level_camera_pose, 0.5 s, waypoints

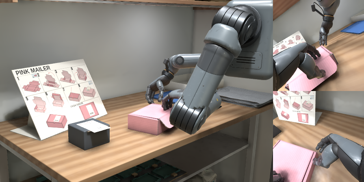R 96 412 1542, -3 74 -67, -83 36 43, 31, tips 17 23 123, 26 71 124, 6 70 124, -15 71 121. L 179 415 1398, -16 92 36, 71 36 -60, 51, tips 17 -13 123, 27 -81 124, 6 -81 124, -16 -80 121. Base. Camera 1292, 0 23 97, 100 -1 0
R524603636497574433417536543031t500500500i500500500m500500500r500500500 L545604600484592536571536440051t500500500i500500500m500500500r500500500 B500500500

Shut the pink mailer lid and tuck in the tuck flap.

R524604636497574433417536543031i500501500m500499500 L545605599485592536572535440052t500501500m500498501r500499500
